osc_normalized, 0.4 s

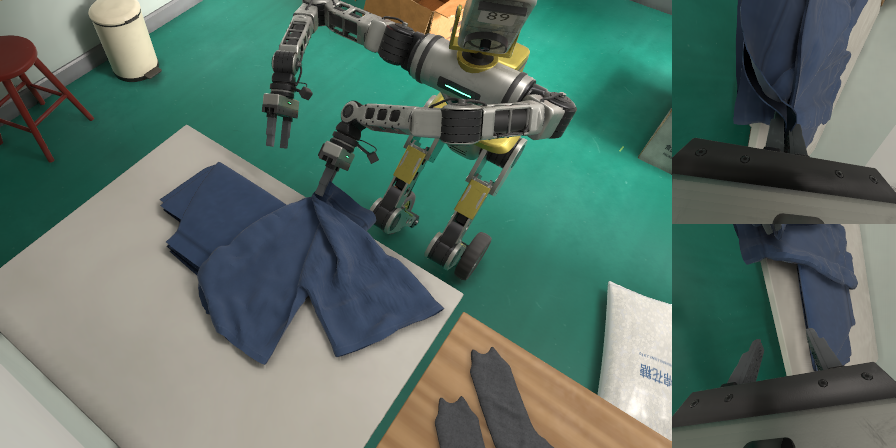R 432 -337 68, 66 36 -66, 71 0 71, 60. L 475 -154 47, 79 8 -61, 61 4 79, 3. Base. Camera 1097 340 1052, -46 -33 -82, -60 80 2

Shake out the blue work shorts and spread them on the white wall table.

[0.000, 0.000, 0.000, 0.000, 0.000, 0.000, -0.10, 0.005, -0.031, -0.135, 0.030, -0.005, -0.032, 1.00, 0.000, 0.000, 0.000]
